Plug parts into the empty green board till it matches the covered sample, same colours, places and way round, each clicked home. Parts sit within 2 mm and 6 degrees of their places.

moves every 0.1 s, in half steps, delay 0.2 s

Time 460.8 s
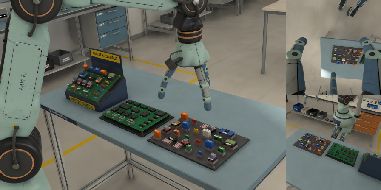C525 R526606463499600500463500593142t500418647i571541647m429541647e445529438

hold
B503501505
B511505516
B521511532
B531516547
B537519558
B542522566
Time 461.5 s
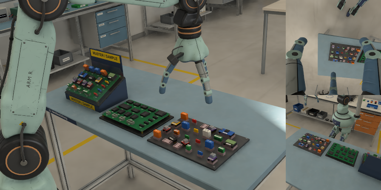C525 R529606479499600500455500589142t500418647i571541647m429541647e450529447

B543523569
B543523567
B540521562
B533518553
B525513541
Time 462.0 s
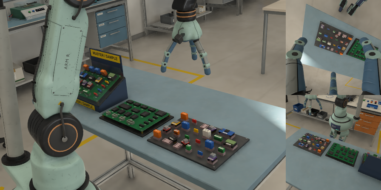C525 R530606526499600499434500575142t500418647i571541647m429541647e460529475

B515508525
hold
hold
hold
hold
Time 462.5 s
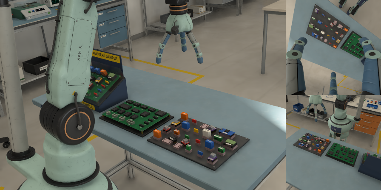C525 R526606540499600499428500569142t500418647i571541647m429541647e462529485

hold
hold
hold
hold
E491502
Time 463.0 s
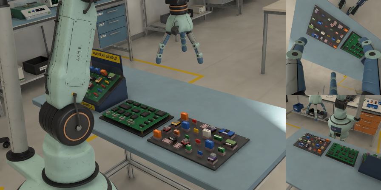C525 R526606540499600500428500569142t500418647i571541647m429541647e462529484

E471507
E451512
E446513
E460510
hold
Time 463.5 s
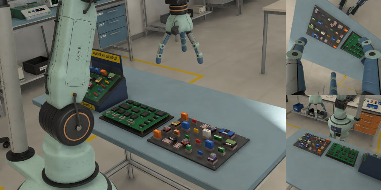C525 R526606540499600500428500569142t500418647i571541647m429541647e462529485

hold
hold
hold
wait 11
R503494497t500505500i495497500m505497500
R508492494t500512500i490494500m510494500
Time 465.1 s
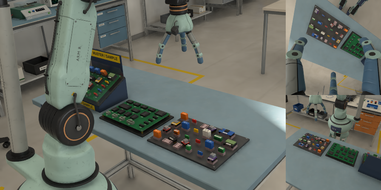C525 R526606540499600500428500569142t500418647i571541647m429541647e462529485

R525506485t500511500i490494500m510494500
R544526473t500509499i491495499m509495499
R569546458t500506500i491495500m509495500
R587564445t500505500i490495500m510495500
R598584436500498500500t500506500i490494500m510494500
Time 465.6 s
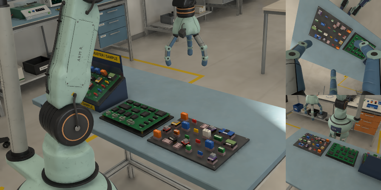C525 R536610534499600500428499569115t500433647i556532647m444532647e467531486

R601600436t500507500i490494500m510494500
R594622440500500500500t500508500i490494500m510494500
R576634451t500508500i490494498m510494498
R555638464t500508500i490494494m510494494
R533628479t500509500i490494490m510494490
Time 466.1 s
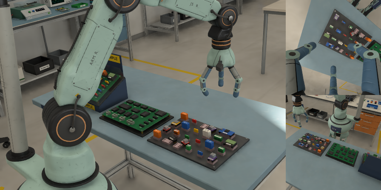C525 R560640518497600500428498569083t500444647i540523646m459523646e488542489

R514612491t500509500i489494488m511494488
R504600498t500512494i496498494m504498494
R501578501t500512490i497498496m503498496
R499560501t500512487i498499498m502499498
R497540500t500510493i498499499m502499499
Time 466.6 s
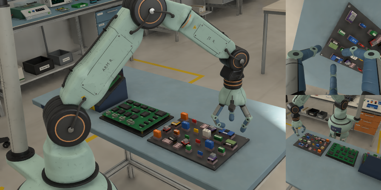C525 R565668515498600500428498569052t500462641i528516634m472516634e501553492

R500524500t500508498i489494494m511494494
R500510500t500498501i499499500m501499500
Rt500498498
Rt500500498i503502502m497502502
R500500500t500505498i493496496m507496496
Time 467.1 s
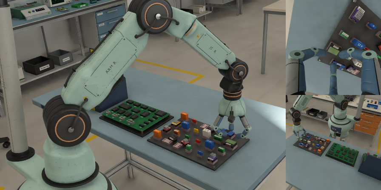C525 R565674515498600500428499569040t500469634i523513632m477513632e503556493

Rt500501500i501501500m499501500
hold
hold
hold
R499514499501500499500
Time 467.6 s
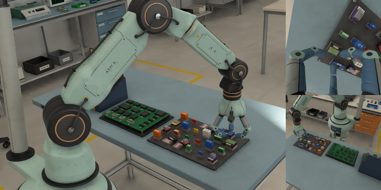C525 R565674515498600500428499569041t500471633i524514632m476514632e503556493

R496528499
R496536499501500499500
R499536499
R500526500
R501516501
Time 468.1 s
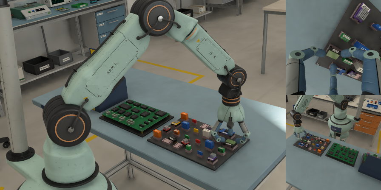C525 R564681515499600501428499569042t500471633i525515632m475515632e505558494

hold
hold
hold
R499502499
R500504500
R500504500
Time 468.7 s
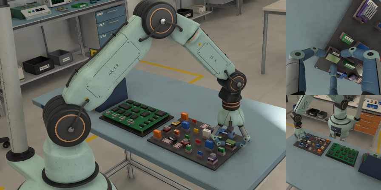C525 R564683515499600501428499569042t500471633i525515632m475515632e506560494

hold
hold
hold
Rt500506500i496498501m504498501
hold
Ri496497500m504497500
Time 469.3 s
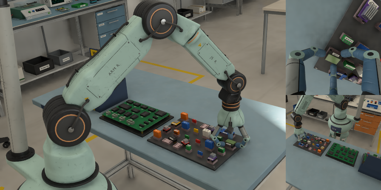C525 R564684515499600501428499569040t500472633i524514633m476514633e506560494

Rt500500499i495497500m505497500
Rt500498499i499499499m501499499
Rt500501499i496498498m504498498
Rt500505497i493496495m507496495
Ri492496495m508496495
R500496500t500502499i496499498m504499498
R500490500
